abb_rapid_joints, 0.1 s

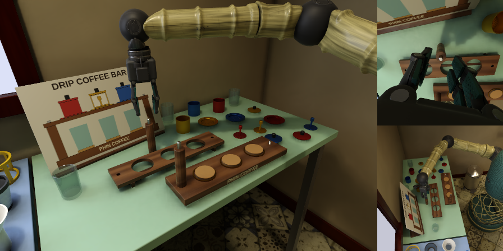R joints 108 12 80 74 109 90 -99, 829 103 171, -1 0 -100, -36 -93 0, 42. Torso joints 459. Camera 210 367 433, 74 -50 -45, -58 -82 -3
MoveAbsJ [108.4,12.2,80.1,74.0,109.4,89.7,-98.9], vmax, fine, tool0;
g_MoveTo 42.2;
Set_torso [458.9];

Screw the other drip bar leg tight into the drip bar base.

MoveAbsJ [107.4,12.6,79.5,74.7,108.6,88.5,-98.7], vmax, fine, tool0;
g_MoveTo 42.0;
